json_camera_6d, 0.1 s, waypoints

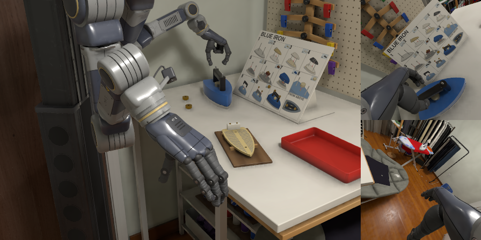R 20 116 727, 4 91 41, 87 16 -46, 96, tips 15 -12 123, 21 106 124, 4 106 125, -13 107 122, -28 104 102. L 151 -237 1657, 4 91 40, -98 11 -16, 41, tips 15 -18 125, 24 -75 126, 7 -75 125, -10 -40 66, -22 -40 59. Base. Camera 1441, -4 -91 -41
{"right": {"position": [0.020, 0.116, 0.727], "rotation": [0.482, -0.375, 0.792, 0.875, 0.161, -0.457], "gripper": 0.096, "thumb": [0.015, -0.012, 0.123], "index": [0.021, 0.106, 0.124], "middle": [0.004, 0.106, 0.125], "ring": [-0.013, 0.107, 0.122], "little": [-0.028, 0.104, 0.102]}, "left": {"position": [0.151, -0.237, 1.657], "rotation": [0.196, 0.389, -0.900, -0.980, 0.115, -0.163], "gripper": 0.041, "thumb": [0.015, -0.018, 0.125], "index": [0.024, -0.075, 0.126], "middle": [0.007, -0.075, 0.125], "ring": [-0.010, -0.040, 0.066], "little": [-0.022, -0.040, 0.059]}, "base": [0.000, 0.000, 0.000]}

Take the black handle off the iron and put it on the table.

{"right": {"position": [0.020, 0.116, 0.727], "rotation": [0.477, -0.371, 0.797, 0.878, 0.159, -0.452], "gripper": 0.096, "thumb": [0.015, -0.012, 0.123], "index": [0.021, 0.106, 0.124], "middle": [0.004, 0.106, 0.125], "ring": [-0.013, 0.107, 0.122], "little": [-0.028, 0.104, 0.102]}, "left": {"position": [0.159, -0.238, 1.657], "rotation": [0.158, 0.394, -0.905, -0.986, 0.105, -0.126], "gripper": 0.041, "thumb": [0.015, -0.018, 0.125], "index": [0.024, -0.075, 0.126], "middle": [0.007, -0.075, 0.125], "ring": [-0.010, -0.040, 0.065], "little": [-0.022, -0.040, 0.059]}, "base": [0.000, 0.000, 0.000]}
